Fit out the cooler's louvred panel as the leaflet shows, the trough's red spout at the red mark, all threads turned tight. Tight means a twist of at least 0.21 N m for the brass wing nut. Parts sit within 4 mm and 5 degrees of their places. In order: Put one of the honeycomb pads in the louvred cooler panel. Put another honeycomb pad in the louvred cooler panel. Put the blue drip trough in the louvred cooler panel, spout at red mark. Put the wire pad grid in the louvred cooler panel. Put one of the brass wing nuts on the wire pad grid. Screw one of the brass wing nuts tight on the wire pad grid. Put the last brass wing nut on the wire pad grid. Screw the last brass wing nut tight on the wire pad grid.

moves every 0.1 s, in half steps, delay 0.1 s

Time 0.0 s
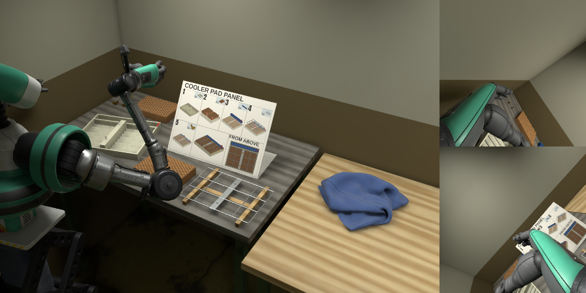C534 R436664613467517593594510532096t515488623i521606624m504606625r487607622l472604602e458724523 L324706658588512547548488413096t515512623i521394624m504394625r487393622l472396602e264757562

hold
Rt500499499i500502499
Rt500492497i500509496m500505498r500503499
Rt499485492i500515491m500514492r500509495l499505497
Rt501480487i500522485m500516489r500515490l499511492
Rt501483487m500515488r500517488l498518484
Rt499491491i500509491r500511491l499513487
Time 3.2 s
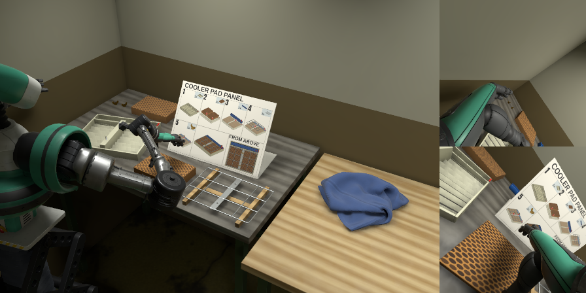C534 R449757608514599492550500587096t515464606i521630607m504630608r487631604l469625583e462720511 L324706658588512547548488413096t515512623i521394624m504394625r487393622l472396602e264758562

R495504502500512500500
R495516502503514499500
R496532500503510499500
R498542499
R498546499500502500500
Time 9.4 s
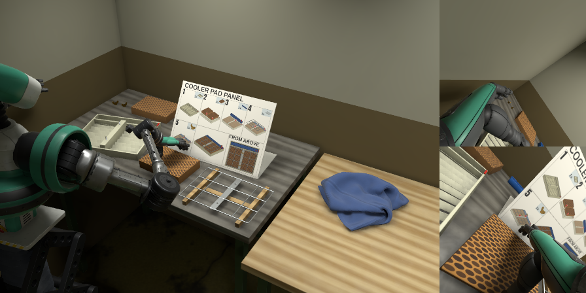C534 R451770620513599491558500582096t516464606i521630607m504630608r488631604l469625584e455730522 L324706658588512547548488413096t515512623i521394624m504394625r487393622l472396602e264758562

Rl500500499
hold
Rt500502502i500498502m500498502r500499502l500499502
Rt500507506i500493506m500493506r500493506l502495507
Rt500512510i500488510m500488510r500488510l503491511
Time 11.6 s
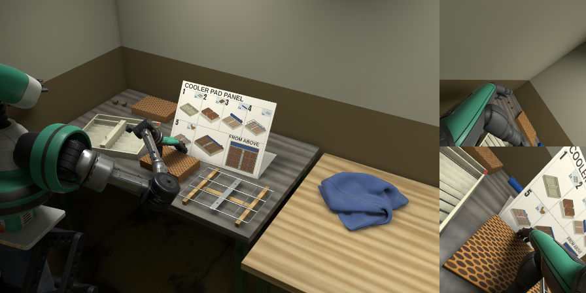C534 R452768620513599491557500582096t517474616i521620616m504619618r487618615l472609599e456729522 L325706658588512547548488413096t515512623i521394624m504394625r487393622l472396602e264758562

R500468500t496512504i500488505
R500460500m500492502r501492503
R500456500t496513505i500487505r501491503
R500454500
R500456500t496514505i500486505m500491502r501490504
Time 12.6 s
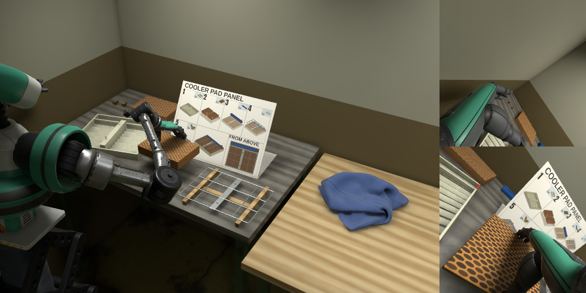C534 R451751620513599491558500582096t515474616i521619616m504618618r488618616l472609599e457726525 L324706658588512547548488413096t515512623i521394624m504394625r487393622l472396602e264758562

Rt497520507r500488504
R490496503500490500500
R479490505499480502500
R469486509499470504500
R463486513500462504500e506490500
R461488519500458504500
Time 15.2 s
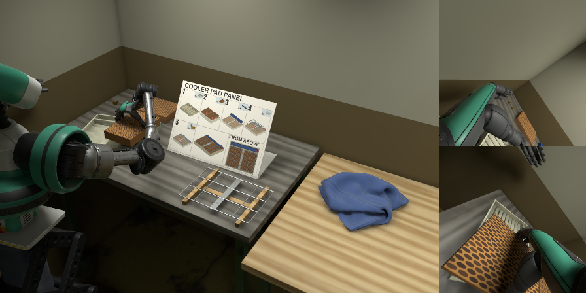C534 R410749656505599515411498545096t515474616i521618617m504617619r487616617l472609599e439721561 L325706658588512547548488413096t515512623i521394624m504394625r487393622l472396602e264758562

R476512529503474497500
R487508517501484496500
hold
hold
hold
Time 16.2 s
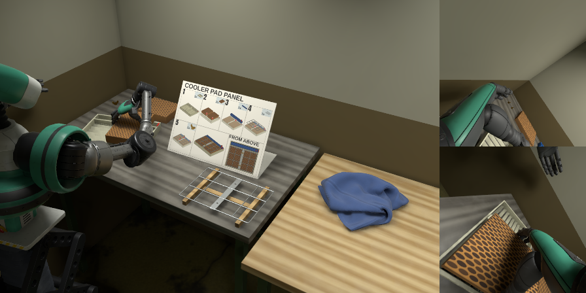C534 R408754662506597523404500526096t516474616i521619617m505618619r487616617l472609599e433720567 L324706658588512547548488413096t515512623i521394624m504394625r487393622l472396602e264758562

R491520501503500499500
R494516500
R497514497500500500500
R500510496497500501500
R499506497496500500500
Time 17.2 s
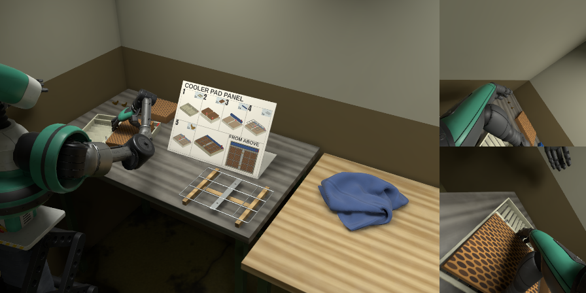C534 R407762661505598520403499526096t515474616i521618617m505618619r487616617l472609599e431722567 L324706658588512547548488413096t515512623i521394624m504394625r487393622l472396602e264758562

R504506500503500510500
R505506498503500510500
R505504498503500510500
R503502499
R500502500
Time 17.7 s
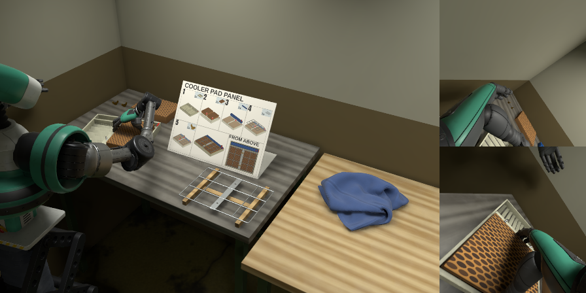C534 R408764661496598521404491526096t515474616i521618617m505618619r488616617l472609599e431724566 L324706658588512547548488413096t515512623i521394624m504394625r487393622l472396602e264758562

hold
hold
Rt498512505i501491504m500491502r501488504
Rt498504502i500497502m500497501r500496502
Rt499500500i500501500m500501500r500501500
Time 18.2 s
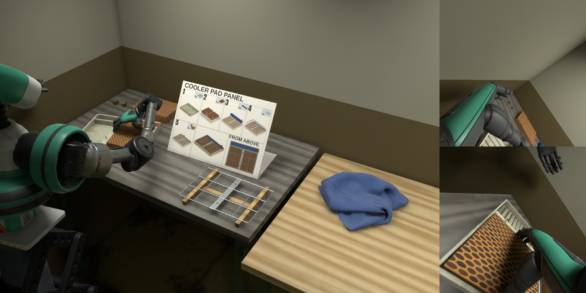C534 R408764661496598521404491526096t517474616i521619617m505618619r488616617l472609599e431724566 L324706658588512547548488413096t515512623i521394624m504394625r487393622l472396602e264758562

Rt500499499i500501499m500501499r500501499l500501499
Rt499498498i500501499m500501498r500501498l500502498
Rt499498498i500501498m500501498r500501498l500504497
Rt500495496i500504496m500506495r500503497l501504497
Rt499494493i500506494m500508493r500510492l499513489
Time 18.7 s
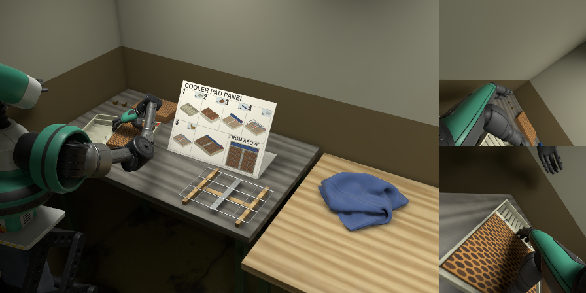C534 R408764661496598521404491526096t516471614i521622614m505621617r488619614l472610598e431723566 L324706658588512547548488413096t515512623i521394624m504394625r487393622l472396602e264758562

Rt499496495i500505496m499506495r500507494
Ri500502498r500506495l498507493
Rl499504496
R500494500t500501501r500501499l499504496
R500486500
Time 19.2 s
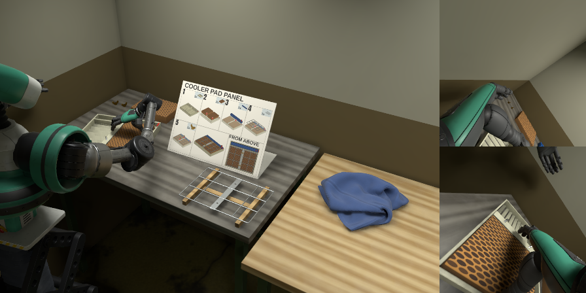C534 R408764661496598521404491526096t515466608i521627610m504628611r488628607l471621588e431723566 L324706658588512547548488413096t515512623i521394624m504394625r487393622l472396602e264758562

R501474498
R501464498
R500450500
R500440500
R500438500
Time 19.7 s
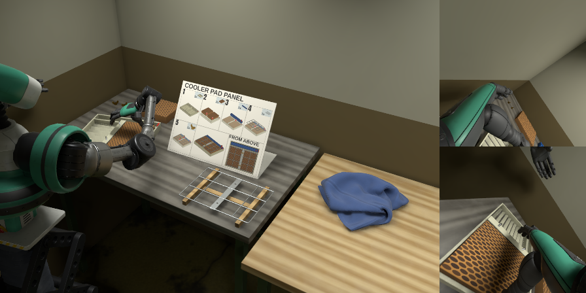C534 R408754661496598521404491526096t515467609i521627610m504628611r488628607l470622587e432721566 L324706658588512547548488413096t515512623i521394624m504394625r487393622l472396602e264758562

R502444501e509472505
R500466500
R500486500
hold
R500500500
hold
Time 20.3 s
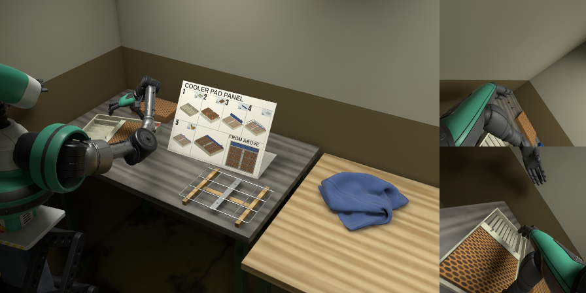C534 R408745661496598521404490526096t515467609i521627610m504628611r488628607l470622587e433717567 L324706658588512547548488413096t515512623i521394624m504394625r487393622l472396602e264757562

Lt500503499i500496498m500498499
Lt500511495i500486493m500491496r500495498l500498499
Lt500518489i500481488m500485491r500489494l499493495
Lt504520485i500480486m500485489r500480487l498485488
Lt500514488i500487488m500485488r500485489l498484485
Li500493492m500489491
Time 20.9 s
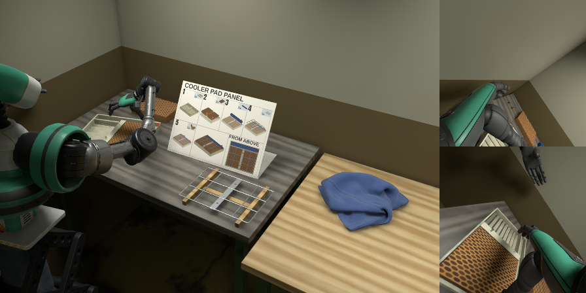C534 R408745661496598521404490526096t515467609i521627610m504628611r488628607l470622587e433717567 L324706658588512547548488413096t517532611i521375612m504378615r487378613l471386595e264757562

Lr500494494
Lm500498498
R501496496500502500500 Ll499497496
R509482482504508501500
R522470466507516503500
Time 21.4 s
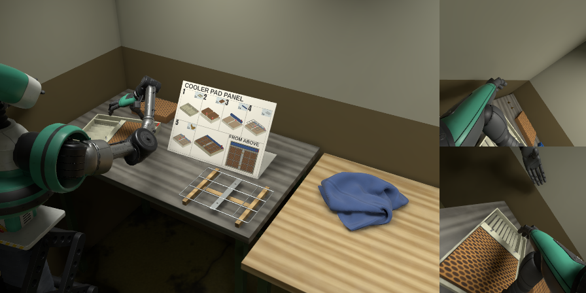C534 R408745661496598521404490527096t515467609i521627610m504628611r488628607l470622587e434717567 L324706658588512547548488413096t515536606i521371607m504370608r487370605l471380589e264757562

R537466443516526502500 Ll499497496
R544470425525536503500
R549468412526542504500 Ll499497496
R551462406522546504500 Ll499497496
R549454405518548503500
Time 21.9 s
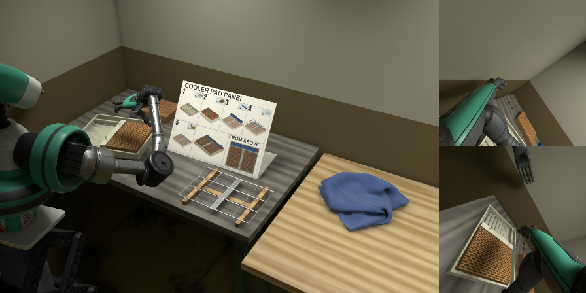C534 R417737646502593538414482548096t515467609i521627610m504628611r488628607l470622587e450726542 L325706658588512546548488413096t515536606i521371607m504370608r487369605l470379588e264757562

R545452412514546503500 Ll499497496
R534458427512538502500 Ll499497496
R523468447508528501500
R511482470504516500500 Ll499497496
R506494490
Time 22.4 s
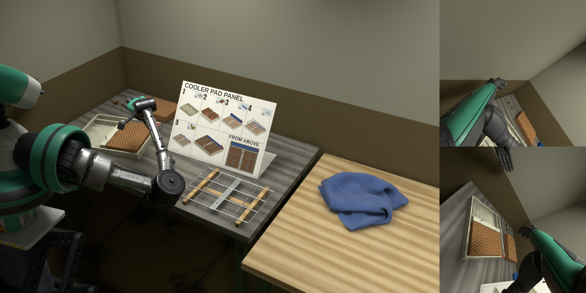C534 R427725625516587547437472573096t515467609i521627610m504628611r488628607l470622587e462720512 L324706658588512547548488413096t515536606i521371607m504370608r487369605l470378587e264757562

hold
hold
hold
B503497495
B510492485
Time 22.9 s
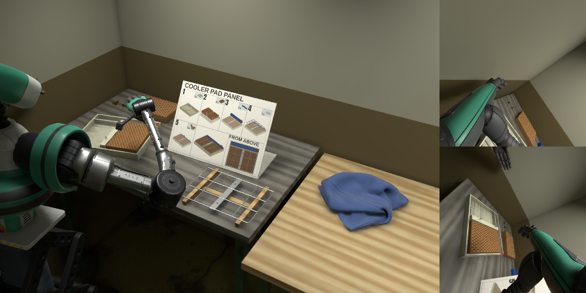C534 R428725624517586547439472574096t515467609i521627610m504628611r488628607l470622587e462718510 L324706658588512547548488413096t515536606i521371607m504370608r487369605l470377586e264757562

B518485472
B525479460
B531473451
B536470445
B538468441
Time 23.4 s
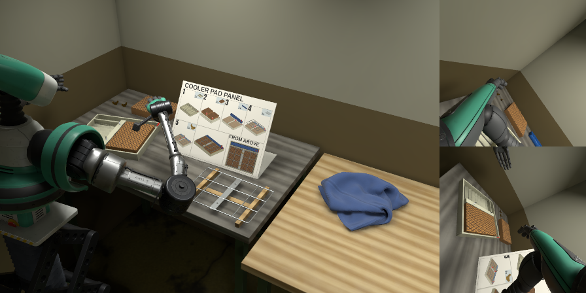C534 R451725620523586545448472581096t515467609i521627610m504628611r488628607l470622587e472718503 L352706666592512536537488408096t515536606i521371607m504370608r487369605l470377586e281757577

R500500500 B537467439
B536468442
B533472448
B528476456
B521482466
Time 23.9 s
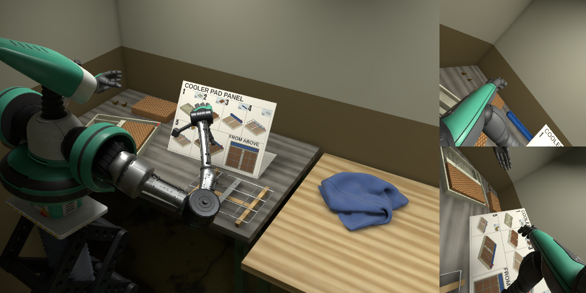C534 R493725606531587539466472590096t515467609i521627610m504628611r488628607l470622587e489719487 L407706672598512516517488402096t515536606i521371607m504370608r487369605l470377586e317757600

B514489478
R493496497501500498500
hold
R494496500
hold
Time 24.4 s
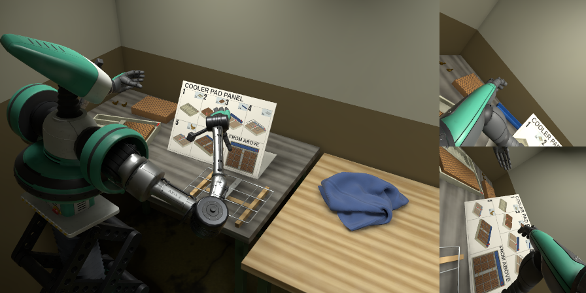C534 R505725599534586537472472592096t515467609i521627610m504628611r488628607l470622587e493718481 L424706671599512509511488401096t515536606i521371607m504370608r487369605l470377586e330757605

hold
hold
hold
hold
L500510517506500513500
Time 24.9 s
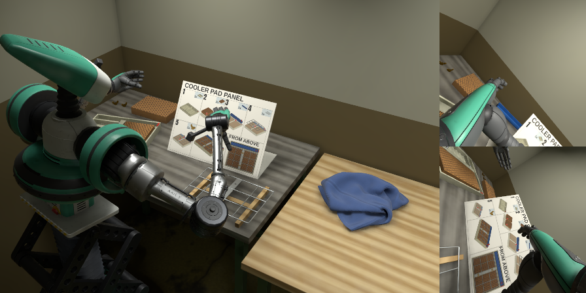C534 R505725599534586537472472592096t515467609i521627610m504628611r488628607l470622587e493718481 L424706671599512509511488401096t515536606i521371607m504370608r487369605l470377586e330757605

L502522535513500527500
L503528548520498542500
L501530554525496552500
L500530556527496558500
L503532555526496559500
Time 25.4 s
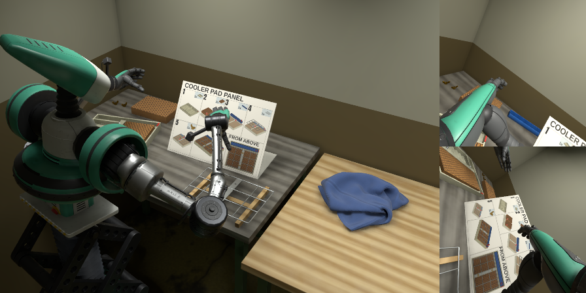C534 R505725599534586537472472592096t515467609i521627610m504628611r488628607l470622587e493718481 L424713680592538513513505401096t515536606i521371607m504370608r487369605l470377586e327751616

L504534557526496561500e496446565
L504538562526498561500e502448561
L507544571524502561500e511452554
L510554581521506562500
L512562592513514561500
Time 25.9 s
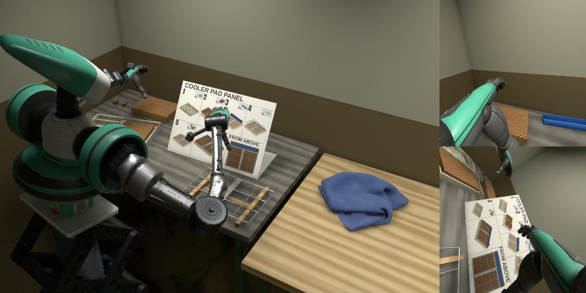C534 R505725599534586537472472592096t515467609i521627610m504628611r488628607l470622587e493719481 L424725697559576528502533406096t515536606i521371607m504370608r487369605l470377586e327738632

L512570597501518558500
L511568594489520556500
L509564587482522553500
L507562578476524551500
L502562567478522547500
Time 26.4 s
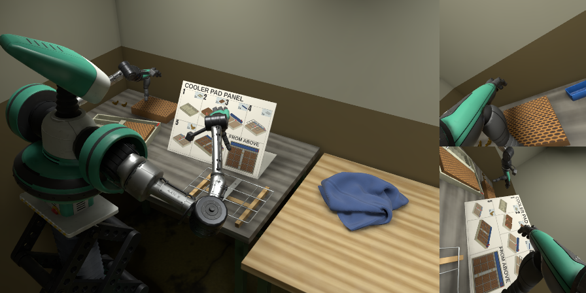C534 R505725599534586537472472592096t515467609i521627610m504628611r488628607l470622587e493718481 L425744721515597520469524408096t515536606i521371607m504370608r487369605l470377586e342727644

L498554549486520537500
L495544530492516527500
L498526512497508514500
hold
hold
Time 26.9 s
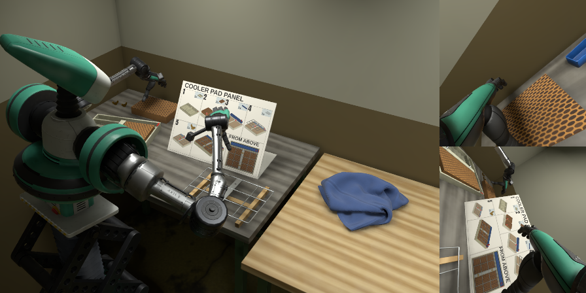C534 R505725599534586537472472592096t515467609i521627610m504628611r488628607l470622587e493718481 L423757733486599507451499413096t515536606i521371607m504370608r487369605l470377586e359717647

hold
hold
L500500500
L506506496500502500500
L513516488500504500500
L517530485
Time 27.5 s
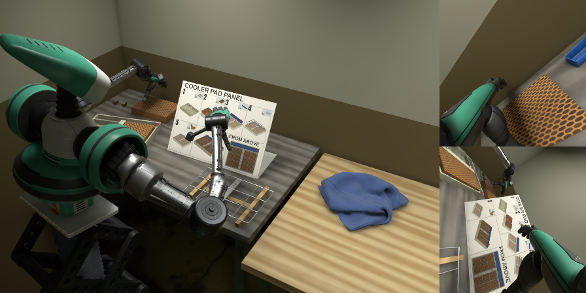C534 R505725599534586537472472592096t515467609i521627610m504628611r488628607l470622587e493718481 L424757732486599507450500413096t515536606i521371607m504370608r487369605l470377586e359717647

L510538491
L503542497
L500544500
L500540500
L500528500
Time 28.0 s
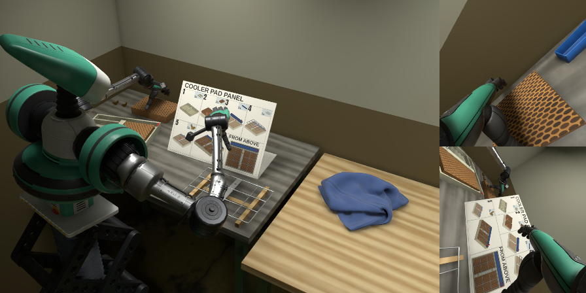C534 R505725599534586537472472592096t515467609i521627610m504628611r488628607l470622587e493718481 L426767730486599507449499414096t515536606i521371607m504370608r487369605l470377586e361721645

L498518499
hold
L500502500
hold
hold
hold
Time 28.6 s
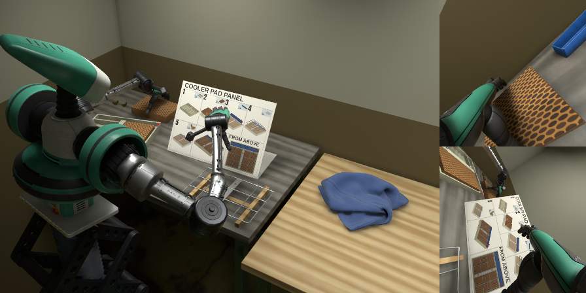C534 R505725599534586537472472592096t515467609i521627610m504628611r488628607l470622587e493718481 L426772730487599507449500414096t515536606i521371607m504370608r487369605l470377586e361722645

hold
L500498500
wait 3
Lt500495505i500505505m500506505r500506505l502506506
Lt500489509i500511509m500511509r500511509l502511511
Lt500488509i500511509m500512510r500512510l502512511
Lt500494505i500511509m500512509r500512509l500505504
Lt500500499i500501500m500500499r500503502l500498498
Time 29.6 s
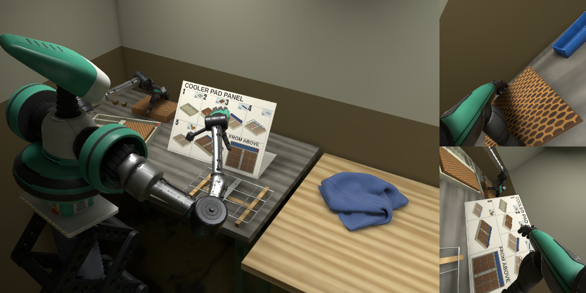C534 R505725599534586537472472592096t515467609i521627610m504628611r488628607l470622587e493718481 L426771730487599508449500414096t515530613i521379615m504380618r487381615l472390598e361722645

Lt501490504i500505501m500501498
Lt501479509i500508501m500502497r500497498
Lt501478510i500509503m500505501r500502501
Li500514506m500511504r500505502l499498498
Lt500477508i500516507m500512505r501506502l499501501
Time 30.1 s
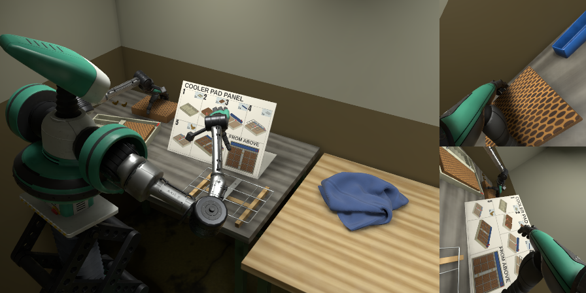C534 R505725599534586537472472592096t515467609i521627610m504628611r488628607l470622587e493718481 L426771730486599507449499414096t516526615i521379614m504380616r487380614l473388597e361722645

L500504500t500476508i500516507
Lt500475509m500511504
hold
hold
L500502500
L500500500
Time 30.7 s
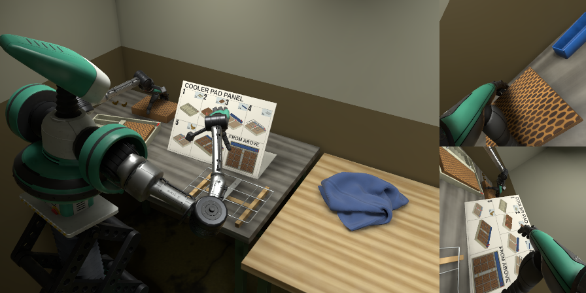C534 R505725599534586537472472592096t515467609i521627610m504628611r488628607l470622587e493718481 L426771730486599507449499414096t515526616i521381615m504381618r488382615l472390598e361722645

L500494500
L500488500
L500480500
L500474500t498476508i500514506m500512503r500502501
L500468500
L500462500
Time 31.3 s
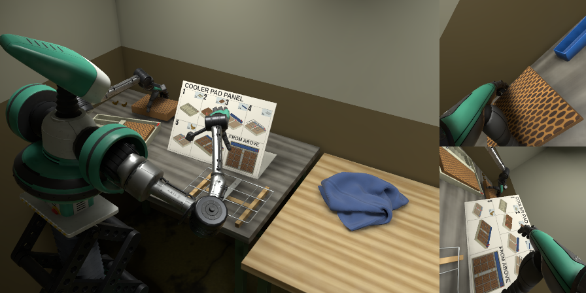C534 R505725599534586537472472592096t515467609i521627610m504628611r488628607l470622587e493718481 L426768730487599507449500414096t516526616i521381615m504381618r488382615l472390598e361721645

L501456498
L498454499
L498456499
L500460500
L501470498
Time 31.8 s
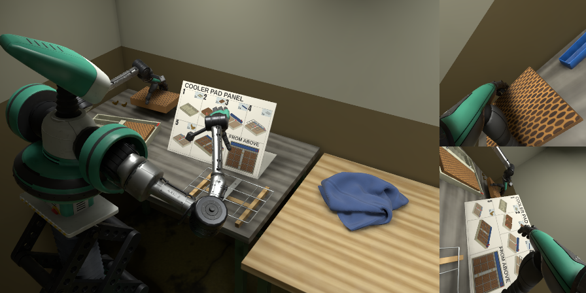C534 R505725599534586537472472592096t515467609i521627610m504628611r488628607l470622587e493718481 L426757730487599507449500414096t515525616i521381616m504381618r488382615l472389598e360718647

Lt499478508r500503501
hold
hold
hold
L482492487500512500500e462506505
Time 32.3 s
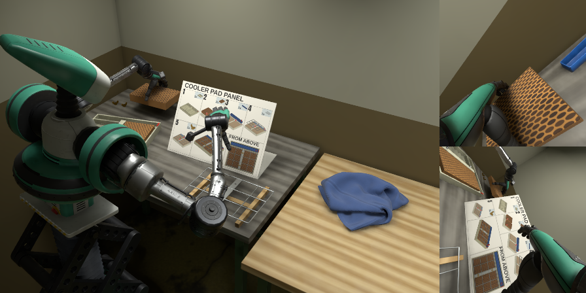C534 R505725599534586537472472592096t515467609i521627610m504628611r488628607l470622587e493718481 L426753730487599507449500414096t515526616i521381616m504382618r488383615l472389598e360717647

L460484470498524499500
L439486453498534499500
L430488443496542499500t499478507m501513503
L426492437496546499500
L427496433496546499500
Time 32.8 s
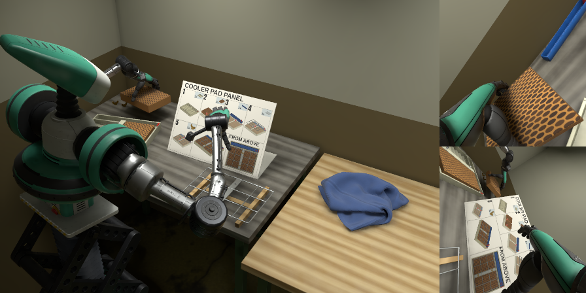C534 R505725599534586537472472592096t515467609i521627610m504628611r488628607l470622587e493719481 L413750720490599510428500431096t516526616i521381616m504381618r488383615l472389598e340721647

L427500433498544499500
L427500433498544499500
L428502432498544499500
L431502435498544499500
L448500450498534499500t498480507m500514504
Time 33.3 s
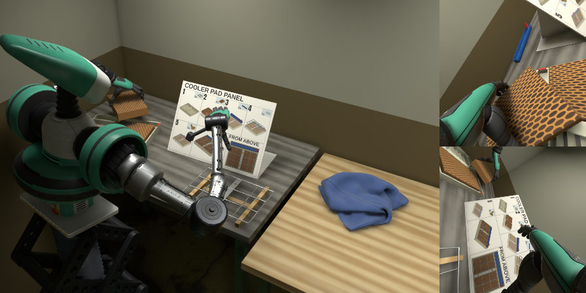C534 R505725599534586537472472592096t515467609i521627610m504628611r488628607l470622587e493719481 L394750703496599514407501465096t516525616i521381616m505381618r488383615l472389598e311717639

L466500466498524499500e453448482
L474500473498518499500e461440485
L476500474500516500500e470440489
L477500472500518500500e477462487
L474500462500524500500e480520475
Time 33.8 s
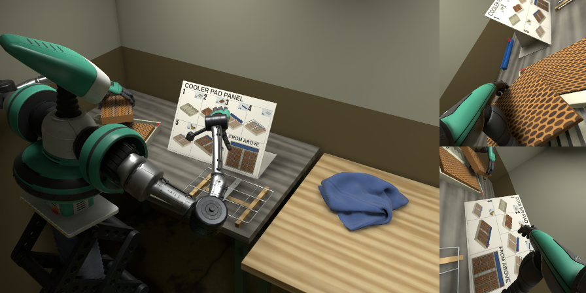C534 R505725599534586537472472592096t515467609i521627610m504628611r488628607l470622587e493718481 L386750694499599515401502484096t515525616i521381616m504381619r488383615l472389598e297702633

L462498453502530501500
L452500447502532501500
L444500440502538501500t498481506i499514505m500515503
L441502437504540501500
L447508443503534503500
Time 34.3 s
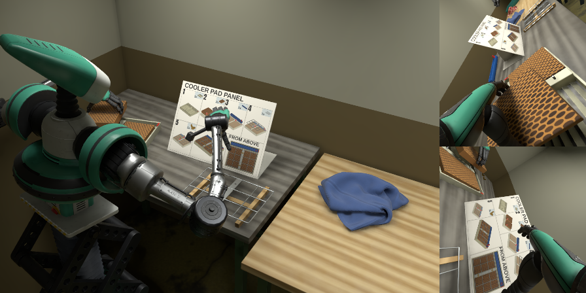C534 R505725599534586537472472592096t515467609i521627610m504628611r488628607l470622587e493718481 L374750681505598518401502514096t515525616i521380615m504381619r488383615l472389598e292716622

L461510457501526503500
L479506477499516502500
hold
hold
Lt497483506i500514506m500516504r500503502
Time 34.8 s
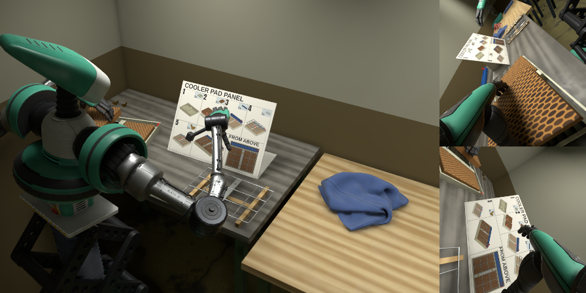C534 R505725599534586537472472592096t515467609i521627610m504628611r488628607l470622587e493718481 L367751674507598519404501530096t516525616i521380615m504381618r488383615l472389598e290723613

L499504497
L491516495505498498500
L486530492510498495500r500504502
L490532492510498497500
L500528496507498498500e495508481
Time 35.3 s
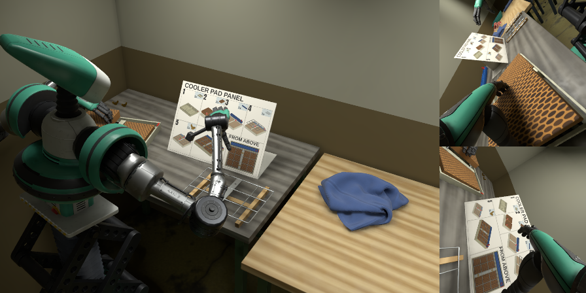C534 R505725599534586537472472592096t515467609i521627610m504628611r488628607l470622587e493718481 L365756673508597523404501528096t515525616i521380616m504381619r487383616l472389598e290726609

L503524497
L503520499
L501512496
L500510494497500501500
L500508496495502502500
